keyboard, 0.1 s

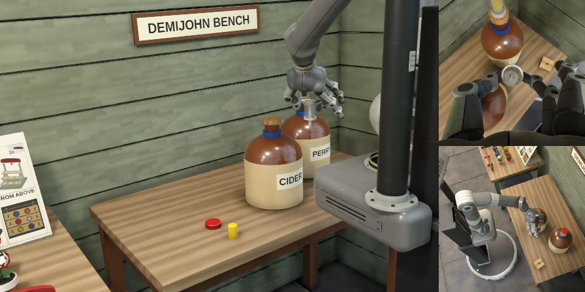R 264 322 1373, 19 79 58, 95 0 -31, 32, tips 0 -29 175, 30 94 176, 0 27 177, -30 94 177. Camera 612, -2 30 95, 100 6 0

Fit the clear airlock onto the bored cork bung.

> a20 r10 s5 q2 x14
